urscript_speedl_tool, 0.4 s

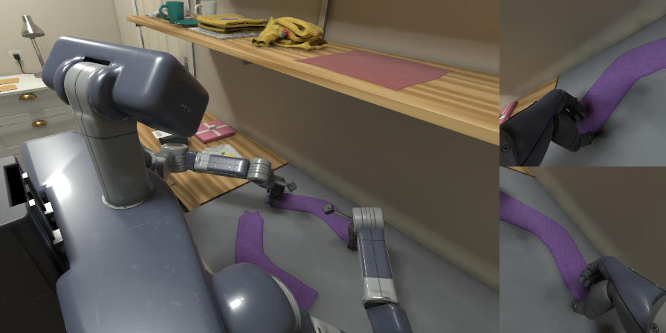R 358 679 585, 2 100 4, 51 -4 86, 30, tips 15 19 125, 21 65 125, 4 63 125, -12 64 122, -28 66 109. L 123 679 766, 3 100 4, -51 4 -86, 27, tips 15 -21 125, 21 -63 126, 4 -63 125, -12 -64 122, -27 -65 109. Base. Camera 1495, 2 57 82, 100 -4 0

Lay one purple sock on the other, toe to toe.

speedl(in_tool([0.002, 0.012, 0.003, 0.00, 0.00, 0.00]), a=5) # right
rq_move(216) # right
set_thumb([0.000, 0.010, -0.002]) # right
set_index([0.000, -0.012, 0.000]) # right
set_middle([0.000, -0.015, 0.000]) # right
set_ring([0.000, -0.015, 0.000]) # right
set_little([0.000, -0.015, 0.000]) # right
speedl(in_tool([-0.001, -0.012, 0.001, 0.00, 0.00, 0.00]), a=5) # left
rq_move(226) # left
set_thumb([0.002, -0.006, 0.002]) # left
set_index([0.000, 0.017, 0.001]) # left
set_middle([0.000, 0.015, 0.000]) # left
set_ring([0.000, 0.015, 0.000]) # left
set_little([0.000, 0.015, 0.000]) # left
set_base([0.000, 0.000, 0.000])
